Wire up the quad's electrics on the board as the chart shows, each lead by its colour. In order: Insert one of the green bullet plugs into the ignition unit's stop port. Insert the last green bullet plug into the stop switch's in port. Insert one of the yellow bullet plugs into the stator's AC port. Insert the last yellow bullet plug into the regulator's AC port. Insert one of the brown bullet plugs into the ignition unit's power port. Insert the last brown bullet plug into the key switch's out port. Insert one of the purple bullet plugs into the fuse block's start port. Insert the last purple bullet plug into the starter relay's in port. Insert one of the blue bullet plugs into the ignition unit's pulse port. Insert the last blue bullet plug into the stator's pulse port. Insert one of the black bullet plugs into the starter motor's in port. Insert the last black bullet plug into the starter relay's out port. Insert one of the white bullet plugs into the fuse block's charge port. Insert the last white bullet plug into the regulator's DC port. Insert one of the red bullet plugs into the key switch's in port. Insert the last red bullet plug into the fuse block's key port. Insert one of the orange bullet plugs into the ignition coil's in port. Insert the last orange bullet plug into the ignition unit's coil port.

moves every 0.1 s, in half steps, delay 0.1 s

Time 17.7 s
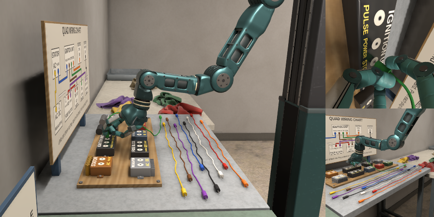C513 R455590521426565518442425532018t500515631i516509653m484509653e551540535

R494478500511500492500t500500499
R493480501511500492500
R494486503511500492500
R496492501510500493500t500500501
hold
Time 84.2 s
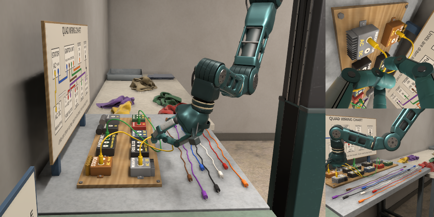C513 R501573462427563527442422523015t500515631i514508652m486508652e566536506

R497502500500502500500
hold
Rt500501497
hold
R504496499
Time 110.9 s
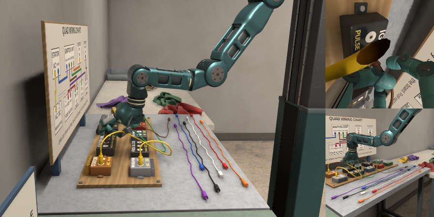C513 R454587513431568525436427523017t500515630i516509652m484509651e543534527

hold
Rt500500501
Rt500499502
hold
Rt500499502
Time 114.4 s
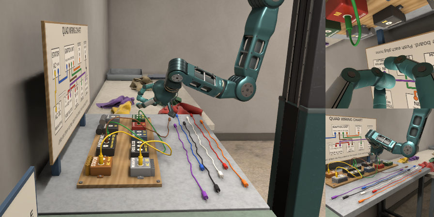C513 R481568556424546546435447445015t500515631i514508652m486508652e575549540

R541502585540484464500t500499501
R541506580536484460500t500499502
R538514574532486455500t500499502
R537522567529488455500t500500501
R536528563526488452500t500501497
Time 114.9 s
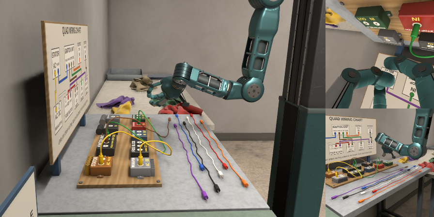C513 R492569579433554551435492424014t500514633i514508652m486508652e583550545

R533532557523490449500
R530532554521490449500
R525530551519492448500t500500499
R522528548518492447500
R519526546516492448500
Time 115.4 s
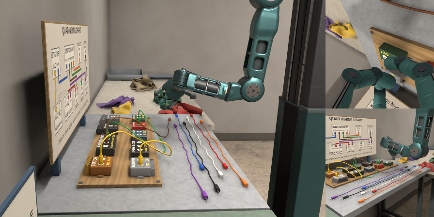C513 R501577594456568558449535421015t500515630i514508652m486508652e583550546

R521524544516492448500
R519520543515494446500
R516518540514494448500t500500501
R516520537513494451500
R514530531511494459500t500500501
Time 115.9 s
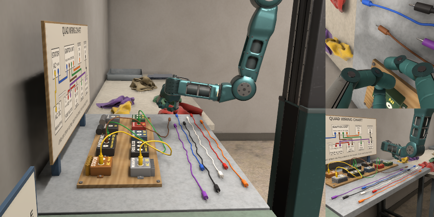C513 R506583605484574566475561425015t500515630i514508652m486508652e576549547

R511540523508496468500t500500501
R507534513505498479500t500499502
hold
Rt500499502
Rt500500501
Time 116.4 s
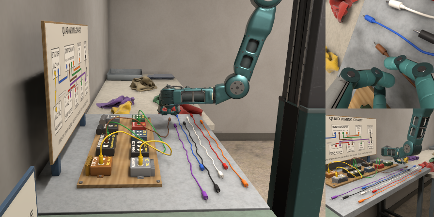C513 R510590611503571571498571429014t500514633i514508652m486508652e572548549

R501500501t500501497
R501508516
R502520537
R505530548501502501500t500500499
R505536548
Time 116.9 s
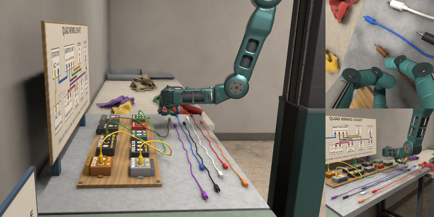C513 R510592615503571571498571429015t500515630i514508652m486508652e571548550

R504534535
R503528520
R500522508
R499516501t500500501
R500510500
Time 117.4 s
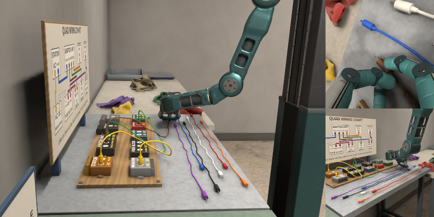C513 R511600623503570571497571430015t500515630i514508652m486508652e567547553

Rt500500501
Rt500500501m501500501
Rt500499502i500500501
Rm501499502
Rt500499502i497498501m504498501
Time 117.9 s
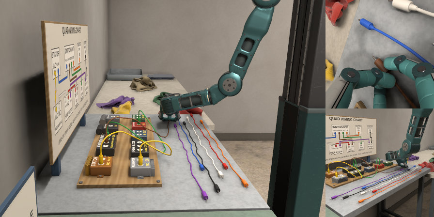C513 R511601623503570571497571430014t500515632i514508652m486508652e567547553

Rt500500501i480488487m520489487
Rt500501498
Rt500501497i482490488m518490488
R500502500t500501497i483491489m517491489
Ri483491489m517491489
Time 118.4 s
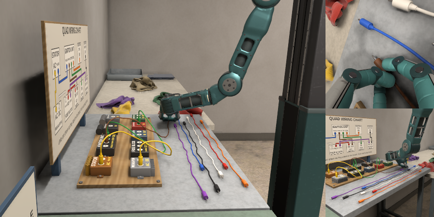C513 R511601623503570571497571430010t500515631i511506652m489506652e567547553

Ri483491489m517491489
Ri484491490m517491489
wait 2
R500478492499500501500
R497452483499502504500
R495424469498504516500
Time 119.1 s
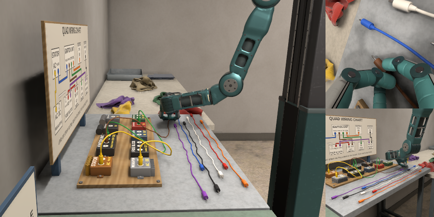C513 R511598622503571571496571429011t500515630i511507652m489507652e568547552

R492412455498506527500
R491420448494508540500
R485434447491510548500
R480444450489512552500
R474450453486512552500
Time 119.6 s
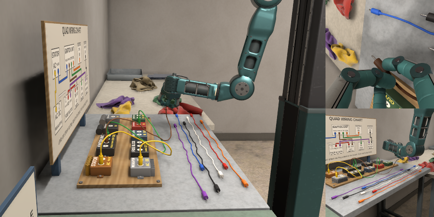C513 R508579610484572567470561427011t500515630i511507652m489507652e576549548

R468454453482512551500
R461456454477512548500
R453458454468512545500
R448464455464510540500
R446468455460508536500
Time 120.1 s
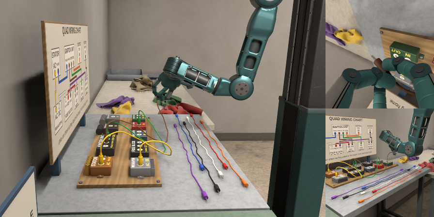C513 R497568597459573555442526423011t500515630i511507652m489507652e575549547

R445474458456506532500
R451480461451502528500
R458486463450500523500
R467492463449498522500
R472494460447496520500
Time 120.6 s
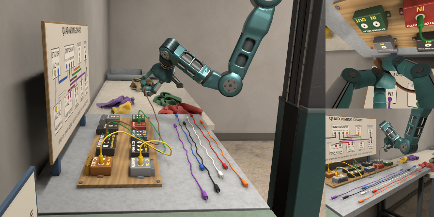C513 R484562585441577525438478425011t500515630i511507652m489507652e565546549

R481496454447492520500
R487496449447492520500
R497500442447492518500
R504502435447492518500
R508506425447492518500
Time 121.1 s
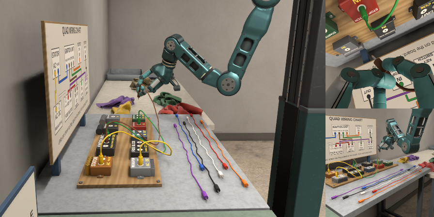C513 R480562571428568487450436442011t500515630i511507652m489507652e565546553

R513510418449494516500
R514532414455496505500
R513556418465496492500
R504576441485498479500
R495582469503500472500
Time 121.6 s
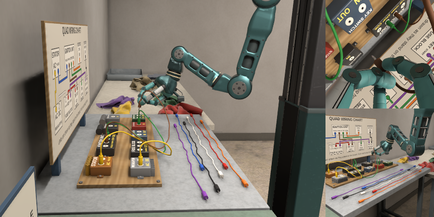C513 R483570550426555461454417470011t500515630i511507652m489507652e575549550

R490568490513500473500
R493550496512500478500
R497526500
R500510500
R501500501
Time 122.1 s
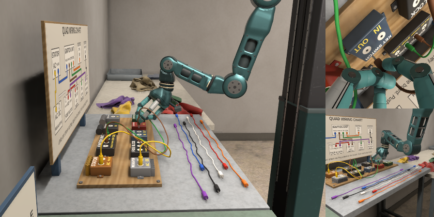C513 R481584547437570466440428464011t500515630i511507652m489507652e570548550

hold
R500500500
R500506500
R501514501497500500500
R503514500
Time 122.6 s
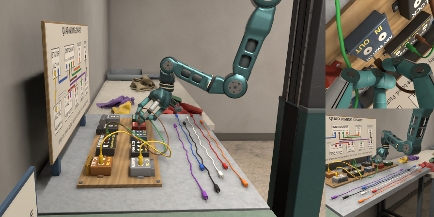C513 R482584547437570465440428464011t500515630i511507652m489507652e570548550

R501512501497500500500
R500510500
R500508500
R499508499
R500510500
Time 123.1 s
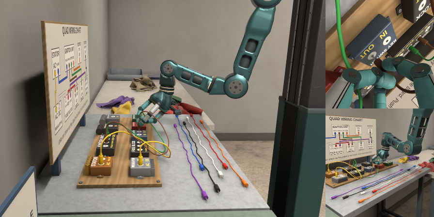C513 R482587547437569464440428466011t500515630i511507652m489507652e571548550

R500512500
R503514500
hold
R500510500
hold
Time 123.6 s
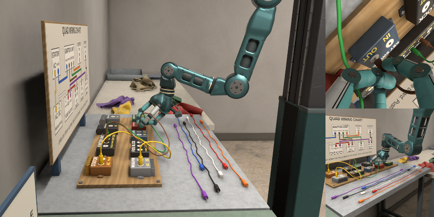C513 R482589547437569464440427466011t500515630i511507652m489507652e571548550

hold
hold
Rt500499502i503502500m498501500
Ri507504500m493504500
Ri509505499m491505499
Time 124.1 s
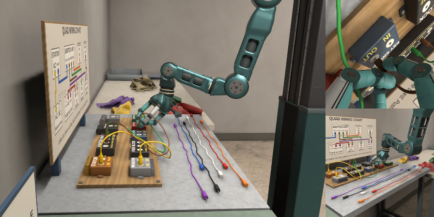C513 R482589548437569464440427466013t500515631i513508652m487507652e571548550

Rt500499502m492505500
Ri500500501m499501501
Rt500500501i497498501m503498501
Rt500501497i496498501m505497500
hold
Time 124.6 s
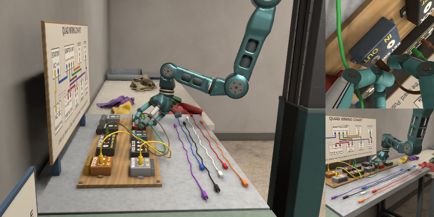C513 R482590547437569464440428466021t500513634i518511652m481511652e571548550

Rm502499500
Rt500500499
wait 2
R500490500
R499480499
R496478496499500501500
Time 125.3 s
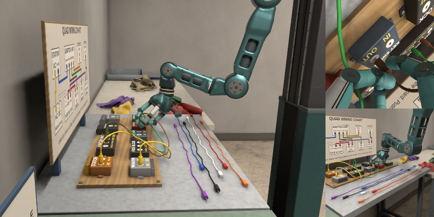C513 R482589547437569464440428466017t500515630i516509652m485509652e571548550

R493482496t500500501
R494488497
R496494499t500500501
R499498499t500500501
Rt500500501
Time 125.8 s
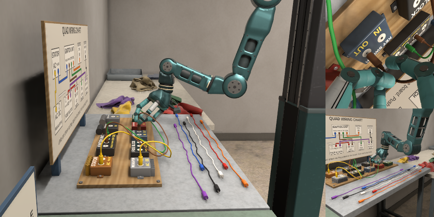C513 R481585547437569464440427466017t500514632i516509652m485509652e570548550

Rt500499502
hold
Rt500501498
Rt500501497i491495500m510494499
Ri483490492m517490492
Ri484491491
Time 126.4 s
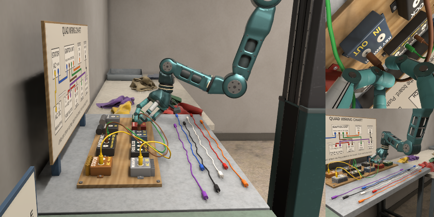C513 R481585547437569464440427466014t500514632i514508652m487508652e570548550

Ri483490488m515491489
Ri481489485m519489485
Ri481489486
Rm519489486
hold
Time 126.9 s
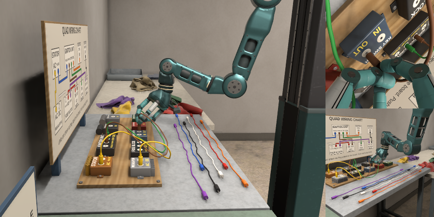C513 R480585547437569464440427466005t500514630i509505650m493504650e570548550

Rt500500501
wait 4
R499504499
R497508500
R499514499500500500500
R500520500500500500500
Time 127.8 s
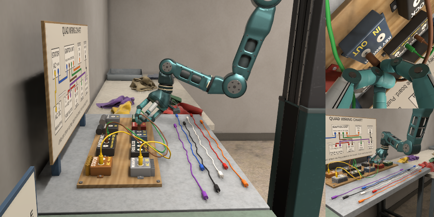C513 R480585547436568464441427466005t500514631i509505650m493504650e570548550

R501526499
R501532499
R501536499
R499534499
R501530499t500499501
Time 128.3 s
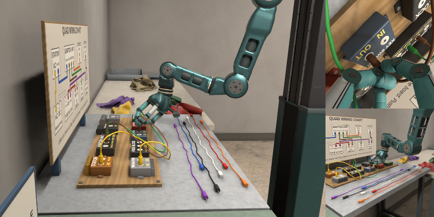C513 R479588546435567463442425466006t500516629i509505650m493504649e570548550

R504526499
R504510499
R504494499
R504492499
Rt500499503
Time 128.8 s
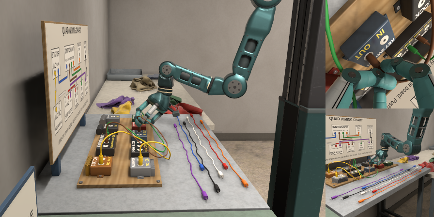C513 R479588546436568464441427466006t500516629i509505650m494504649e570548550

hold
hold
R503496500
hold
Rt500499499i488493491m511494493
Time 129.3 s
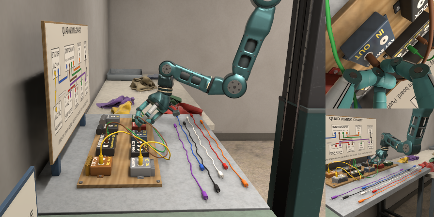C513 R480587546437568464441427466005t500516631i509505650m494504649e570548550

Ri510506499m489507501
Rm490506499
Ri510506498m490506498
Ri504502502m494503502
Ri498499503m500500504
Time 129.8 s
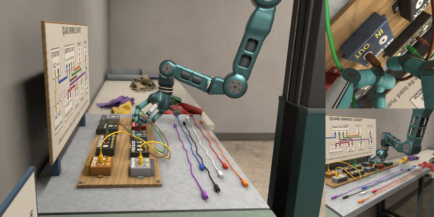C513 R480587546436568464441427466019t500515630i518510648m484509648e570548550

Ri495497503m503498503
Rm504498502
Rt500500501
Ri499499501
Rt500499502
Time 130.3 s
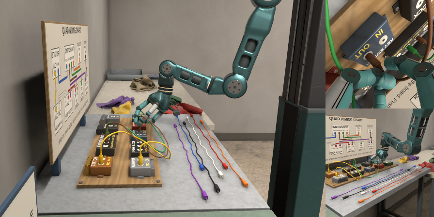C513 R480587546437568464441427466015t500515630i514508652m486508653e570548550

hold
Rt500499502
Rt500499502
Rt500499503
Rt500499502
R497502500t500500499
Rt500500498
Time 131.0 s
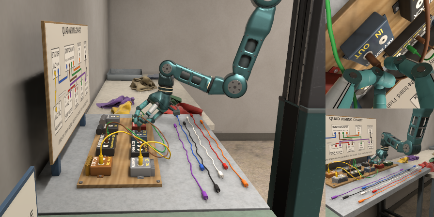C513 R480587546436568464441427466015t500515633i514508653m486508653e570548550

Rt500500498
hold
hold
R517482509497500506500
R536462520494500511500
